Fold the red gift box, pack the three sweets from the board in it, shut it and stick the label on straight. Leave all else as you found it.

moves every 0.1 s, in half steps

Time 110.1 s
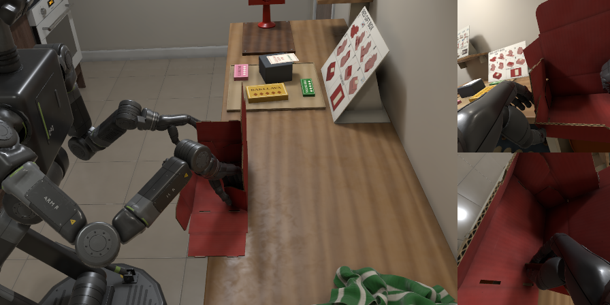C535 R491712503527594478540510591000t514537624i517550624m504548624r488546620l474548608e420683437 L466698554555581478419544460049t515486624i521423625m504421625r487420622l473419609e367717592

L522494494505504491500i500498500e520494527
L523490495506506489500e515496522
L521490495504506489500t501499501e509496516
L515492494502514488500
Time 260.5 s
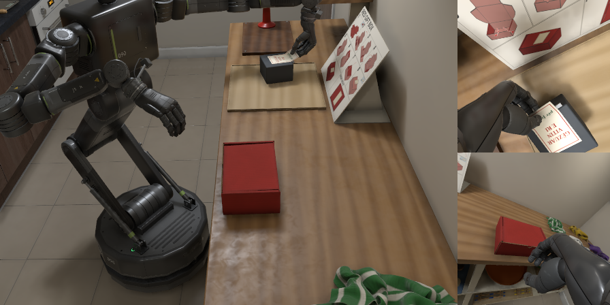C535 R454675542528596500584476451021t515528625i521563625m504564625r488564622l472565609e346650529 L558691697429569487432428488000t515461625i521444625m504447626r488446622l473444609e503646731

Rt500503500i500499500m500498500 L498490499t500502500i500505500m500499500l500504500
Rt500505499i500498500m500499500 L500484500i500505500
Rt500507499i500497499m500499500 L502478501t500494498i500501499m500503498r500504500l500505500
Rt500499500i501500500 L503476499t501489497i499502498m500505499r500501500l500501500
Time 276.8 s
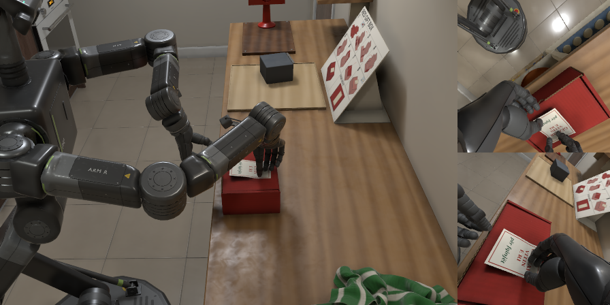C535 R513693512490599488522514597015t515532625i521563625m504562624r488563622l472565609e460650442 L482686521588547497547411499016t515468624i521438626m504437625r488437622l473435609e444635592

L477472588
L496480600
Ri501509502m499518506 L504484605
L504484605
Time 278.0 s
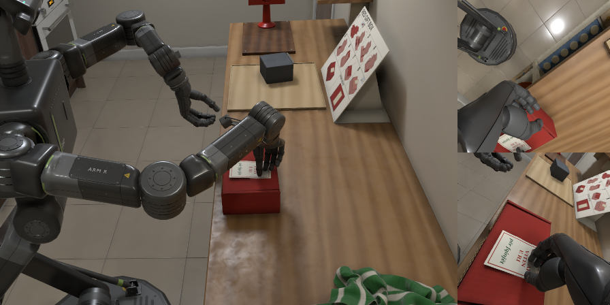C535 R513693512490599488522514597016t515532625i521564625m504561625r488563622l472565609e460650442 L480677564588547497547412499016t515468624i521438626m504437625r488437622l473435609e416631630

Ri500506502
Rm499521507
Ri501505502 L504502500
L507504499
Rm500522506
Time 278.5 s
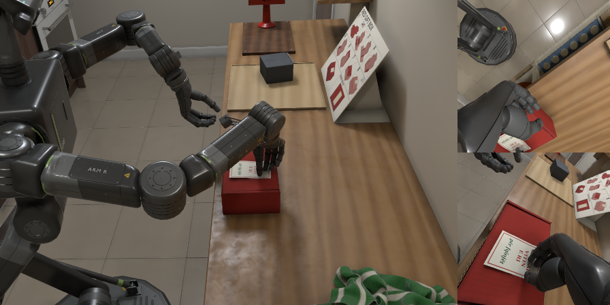C535 R513693512490599488522514597015t515532625i521563626m504561625r488563622l472565609e460650442 L481678564588547497547412499016t515468624i521438626m504437625r488437622l473435609e417632629

hold
Ri500505501 L503500499
Ri500504501
Rm499523506
R496518498
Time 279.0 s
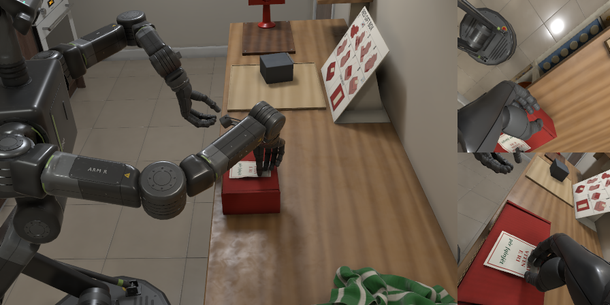C535 R513693512490599488522514597016t515532625i521563626m504562625r488563622l472565609e460650442 L481678564588547497547412499016t515468624i521438626m504437625r488437622l473435609e417632629

R496500498
R488490500i500503500
R471488507i500499499
R453494511i500496499
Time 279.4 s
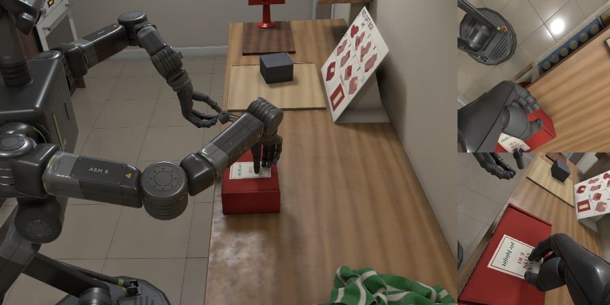C535 R510690513489599487522515596026t515532625i521566626m503579630r488563622l472565609e460649441 L482678564588547497547412499016t515468624i521438626m504437625r488437622l473435609e417632629

R446500512i500496499
R455508507
R476520503m501499500
R489530499m501496500
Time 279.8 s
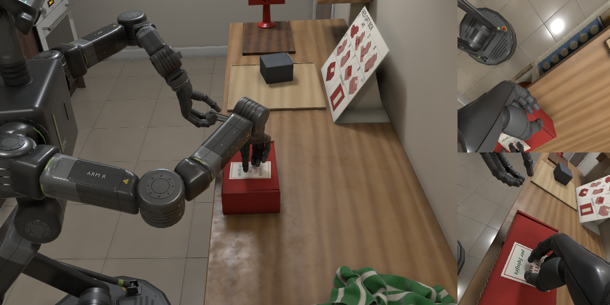C535 R504691515490599488522514597025t515532625i521562625m503580630r488563622l472565609e459651437 L481678564588547497547412499016t515468624i521438626m504437625r488437622l473435609e417632629

R495540497m502495499
R494542494m502493499
R492540489m501492499
Rm501492500
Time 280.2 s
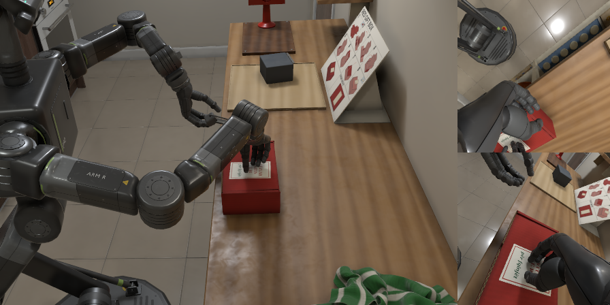C535 R504693516491599490522512597020t515532625i521562625m504571625r488563622l472565609e459653437 L481678565588547497547412499016t515468624i521438626m504437625r488437622l473435609e417632629

Rm501492501
Rm501494501 L500498496
Rm500495502
Ri500499500
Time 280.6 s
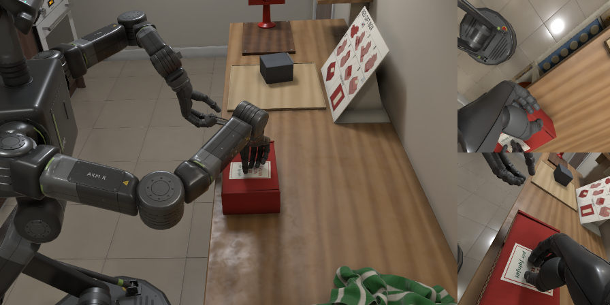C535 R504693516490599489522513597015t515532625i521563625m505560624r488563622l472565609e458653437 L481678564588547497547412499016t515468624i521438626m504437625r488437622l473435609e417632629

R496526486
hold
Rm500503502
Ri500498501m500504502
Rm499505502
Rm499506502
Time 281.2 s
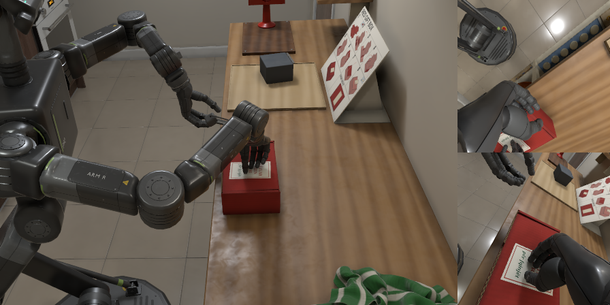C535 R504693516490599489522513597014t515532625i521563626m504559625r488563622l472565609e458653437 L481678564588547497547412499016t515468624i521438626m504437625r488437622l473435609e417632629

Ri500498500m499506502
Rm500506502
Rm500506502
R496518486i500497499e499496497
R496500486m500507502
R486488488
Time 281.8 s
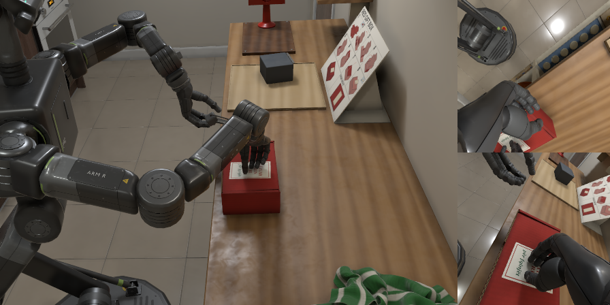C535 R503692515489599487522515597016t515532625i521561625m504564626r488563622l472565609e459651437 L482678564588547497547412499016t515468624i521438626m504437625r488437622l473435609e417632629

R470486493
R454488498i500501500
R446492498m500497499
R458502498m500496498
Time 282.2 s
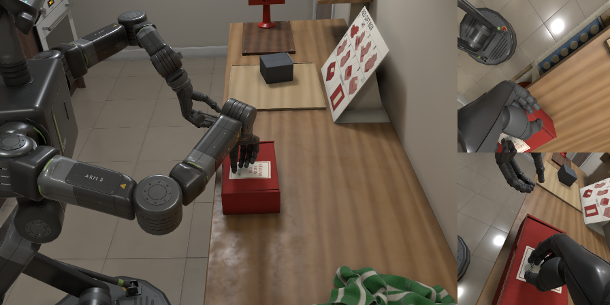C535 R495691514489598487522516596016t515532625i521561625m504565626r488563622l472565609e457651432 L482678564588547497547412499016t515468624i521438626m504437625r488437622l473435609e417631629

R478516499i500501500
R494528499
R500530500m500499500
R499526497
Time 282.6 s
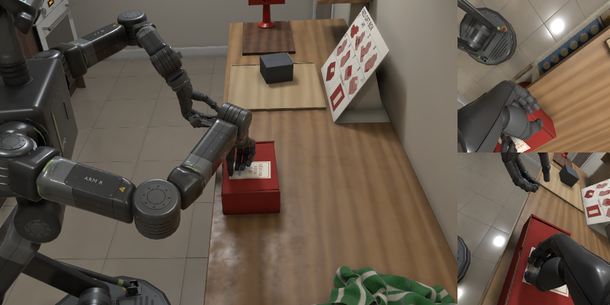C535 R494694515489599488522515597012t515532625i521559624m504559623r488560621l472565609e457653431 L481678564588547497547412499016t515468624i521438626m504437625r488437622l473435609e417631629

Rm500503502
Ri500504502m500504503
Ri500505502m500505503r500504501
Ri500506502m500506504
Ri500507502m500507504r499505501
Rm500508504r499505502
Ri500508503m500509505
Ri500509503m500509505
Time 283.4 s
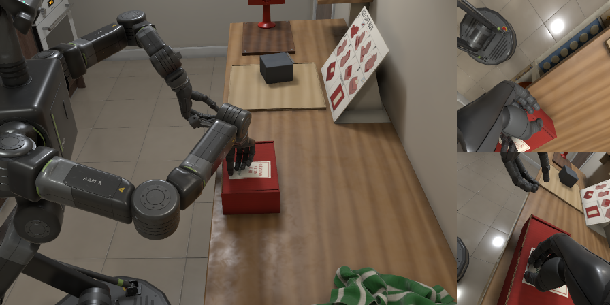C535 R493694515490599488522514597012t515532625i521559624m504559624r488562621l472565609e457654431 L481678564588547497547412499016t515468624i521438626m504437625r488437622l473435609e417632629

R499524493m500510505r499504502
Ri500509502m500510504
Ri501510502m500511505r500504501
hold
Ri501510502m500512505
Ri500511502m499512505
Rm499513505
hold
Ri501511502m499513505
Rm499514505r500502501
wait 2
R500510496m499515505r499501501
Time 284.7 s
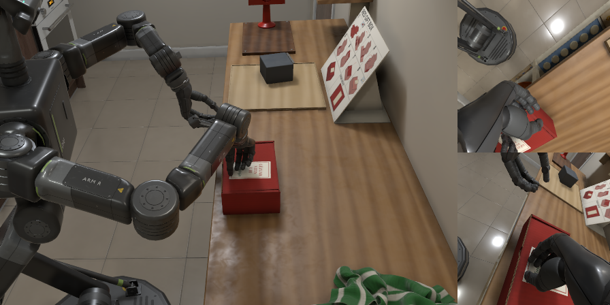C535 R493693515490599488522514597014t515532625i521562625m504561624r488564622l472565609e457654431 L481678564588547497547412499016t515468624i521438626m504437625r488437622l473435609e417632629

R500492496
R501476498m499514505
R500460496i500500501r501498499
R493440471500504500500i499493499m500500501r501498499e498468474
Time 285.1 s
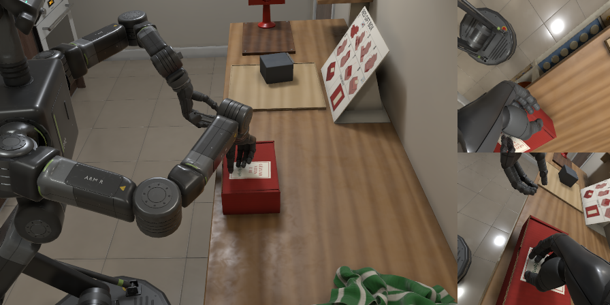C535 R494690514488598487521516596026t515532625i522571627m503575630r487565623l472565609e457651431 L482678564588547497547412499016t515468624i521438626m504437625r488437622l473435609e417632629

R485428444503508499500i499491498m501490497e488464446
R484438430506518497500m501488496
R486460433509528496500i500497499
R490480440509536496500m500496498
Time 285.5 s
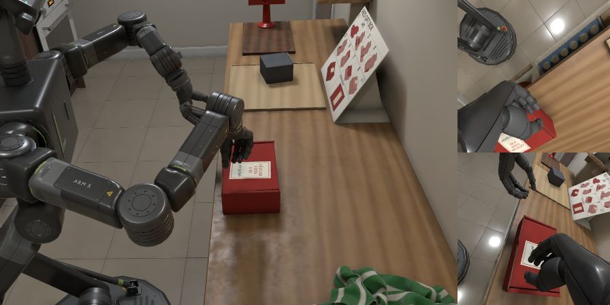C535 R492679504489599490530513595017t515532625i521563625m504565627r488563622l472565609e453647418 L481678564588547497547412499016t515468624i521438626m504437625r488437622l473435609e417632629

R490490447511536497500
R491492450511536497500
R488492450510536494500
R488492450510536494500
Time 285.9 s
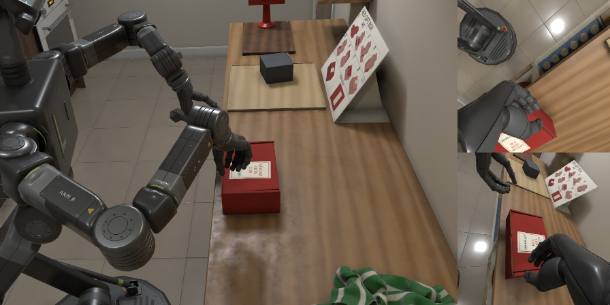C535 R490676492492600502556504583016t515532625i521562625m504562625r488563622l472565609e445647405 L482678564588547497547412499016t515468624i521438626m504437625r488437622l473435609e417632629

R488494450509536496500
R491494450511536497500
R490492451510534494500
R490492451510536494500
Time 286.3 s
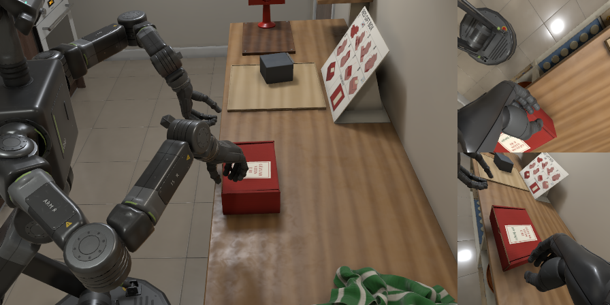C535 R488675482497599510575496566016t515532625i521562625m504562625r488563622l472565609e435647394 L482678564588547497547412499016t515468624i521438626m504437625r488437622l473435609e417632629

R489492453510536494500
R488492450511536497500
R487494452509534496500
R488494450509536496500
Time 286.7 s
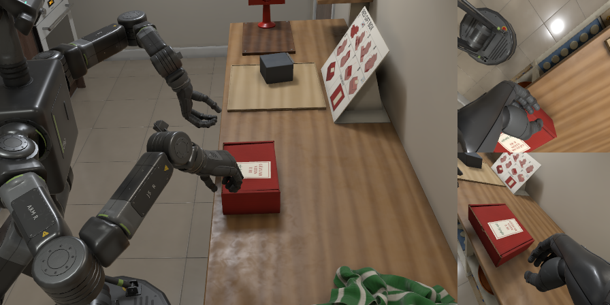C535 R487674473503598518589489544016t515532625i521562625m504562625r488563622l472565609e425646386 L482678564588547497547412499016t515468624i521438626m504437625r488437622l473435609e417632629

R487494452510536494500
R490492451510536494500
R490494456509534496500
R492494473506522497500
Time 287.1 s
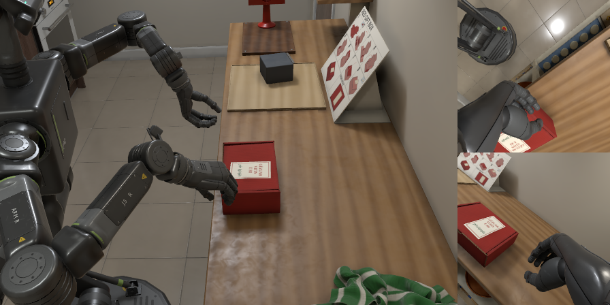C535 R485673463512597523596483520016t515532625i521562625m504562625r488563622l472565609e415644380 L482678564588547497547412499016t515468624i521438626m504437625r488437622l473435609e417632629

hold
R500498500
hold
hold
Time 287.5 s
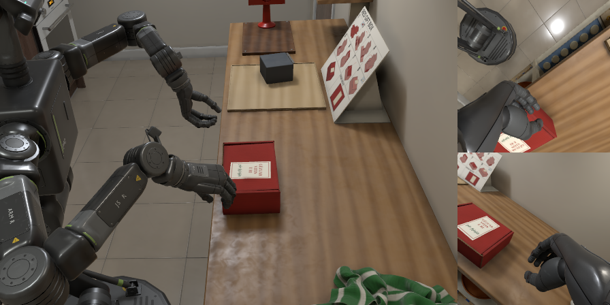C535 R485673462514596523597482516016t515532625i521562625m504562625r488563622l472565609e413644380 L482678564588547497547412499016t515468624i521438626m504437625r488437622l473435609e417632629

hold
R484490496t500497500i500502500m500502500r500502500l500503500 L484490512t500503500i500497500m500497500r500497500l500497500e486490508
R473482492t500491500i500508500m500508500r500508500l500508500 L469480524t500509500i500491500m500492500r500491500l500491500
R463476489t500486500i500513500m500513500r500513500l500512500 L460472531t500514500i500486500m500486500r500486500l500488500
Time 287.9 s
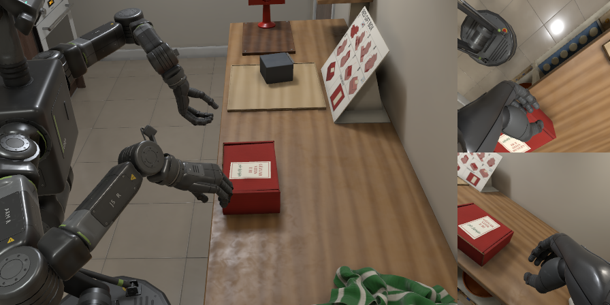C535 R482671461514596523597482516025t515527625i521567625m504567625r488568622l472570609e411643379 L478676567588547497547412499026t515473624i521433626m504432625r488432622l473430609e414630631

R463478489t500483500i500517500m500516500r500515500l500515500 L460472531t500517500i500483500m500484500r500487500l500483500
R465478490t500482500i500518500m500518500r500514500l500518500 L462474532t500518500i500482500m500482500r500486500l500482499
R467478489t500482500i500518500m500518500r500516500l500518498 L462476532t500519500i500482500m500482500r500484500l500485498
R467478489t500481500i500517500m500518500r500518500l500516495 L463474530t500519500i500482500m500482500r500482500l500487497
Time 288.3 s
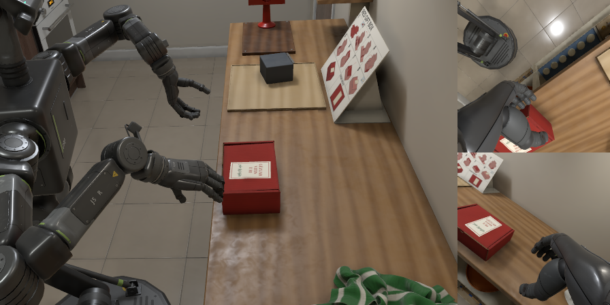C535 R475667458514596523597482516063t515508625i521586626m504586625r488584622l472590609e405639376 L471671572588547497547412499064t515492624i522413626m504413625r488416622l473411609e405629637

R467478489t500482499i500517500m500518500r500519500l500512494 L464474528t500518499i499486500m500482500r500482500l500488495
R467478489t500486498i500514499m500515500r500517499 L463474530t500518496i500483496m500482498r500479497l500488494
R467480489t500492498 L465476531t500517493i500483492m500482494r500480494l500486492
R467478489l499506497 L465476531t500517492i500483490m500487493r500482491l499485490
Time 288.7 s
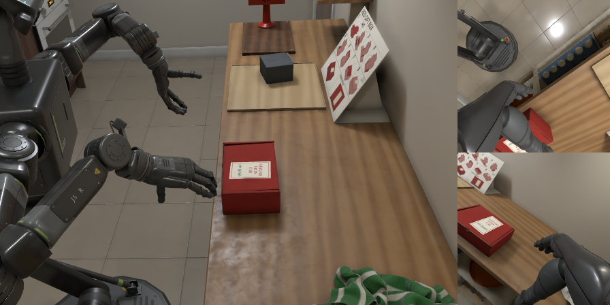C535 R468662456514596523597482516096t515489623i521604625m504606626r487606621l473598605e398636374 L463666579588547497547412499096t515517620i521390622m504388622r488388618l473393600e396628641

R469480490r500501500l499506497 L467476528t498517490i500481487m500484489r500484490l498484487
R481486494 L479484518t498516488i500483487m500485488r500485489l497485486
R492494498 L492494507t500511491r500489491
Lm500493494l498494493
